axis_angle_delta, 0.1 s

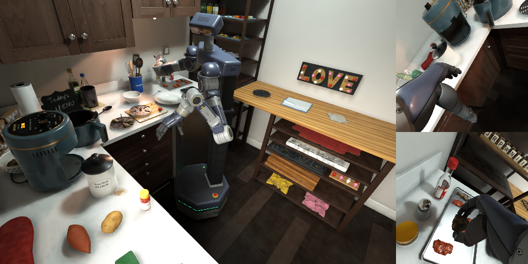R 192 -782 122, 3 -12 -99, -86 -50 4, 38, tips 14 18 124, 24 71 125, 6 70 126, -10 42 57, -21 41 52. L 332 412 211, 0 0 -100, -100 0 0, 96, tips 15 12 123, 21 -106 124, 4 -106 125, -13 -107 122, -28 -104 102. Base. Camera 439 1274 818, -23 -79 -56, -97 25 5

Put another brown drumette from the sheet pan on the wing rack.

right position: 2.5 4.3 2.1; rotation: 0.01 0.01 1.00 5.0; gripper: 2.3; thumb: 0.0 0.7 -0.1; index: 0.0 -0.3 0.0; middle: 0.0 -0.3 -0.1; ring: 0.0 0.0 0.0; little: 0.0 0.0 -0.1
left position: 0.0 0.0 0.0; rotation: -0.77 -0.63 -0.08 0.1
base: 0.0 0.0 0.0
